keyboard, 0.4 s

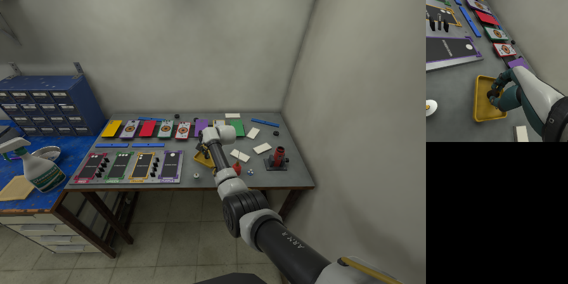R -27 642 601, -2 100 3, -54 -4 84, 16, tips 16 30 124, 24 61 125, 6 62 125, -10 43 56, -22 42 51. Base. Head -13 42. Camera 682, 0 69 73, 100 0 0

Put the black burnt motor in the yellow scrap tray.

> f3 z7 thumb -1 -20 5 index 1 11 2 middle 0 12 4
